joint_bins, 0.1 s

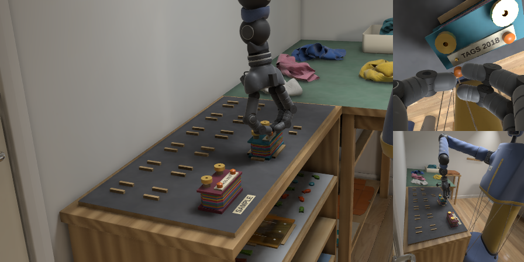R joints 103 29 -116 124 -62 11 -68, 528 -60 85, -22 7 -97, -33 -94 1, 3, tips 0 -14 159, 15 13 161, -15 9 159. Torso joints 700. Base. Camera -189 1099 617, 60 -72 -36, -78 -62 -6

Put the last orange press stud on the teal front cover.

128 128 128 126 128 129 126 0 128 128 128 128 128 128 128 128 128 128 128 128 128
